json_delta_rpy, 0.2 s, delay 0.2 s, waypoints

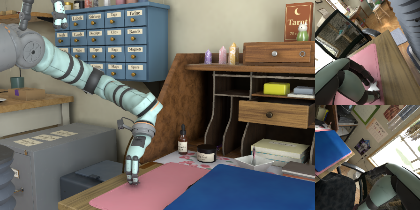R 401 55 1153, 0 0 -100, 100 0 0, 81, tips 13 -10 103, 18 89 104, 3 90 105. L 340 363 774, -3 -3 -100, -44 90 -1, 21, tips 13 -17 104, 18 -50 105, 3 -51 105. Camera 882 -305 1106, -56 81 -15, 82 57 -1

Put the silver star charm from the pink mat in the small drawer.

{"right": {"position": {"x": 0.6, "y": -0.1, "z": 0.2}, "rotation": {"roll": 0.1, "pitch": 0.0, "yaw": 0.0}}, "left": {"position": {"x": -0.1, "y": 0.2, "z": -0.8}, "rotation": {"roll": 0.0, "pitch": 0.1, "yaw": 0.1}, "grip": 0.02, "thumb": {"thumb_x": 0.9, "thumb_y": -10.6, "thumb_z": -1.1}, "index": {"index_x": -0.3, "index_y": 4.0, "index_z": -1.5}, "middle": {"middle_x": 0.0, "middle_y": 2.0, "middle_z": 0.1}}}
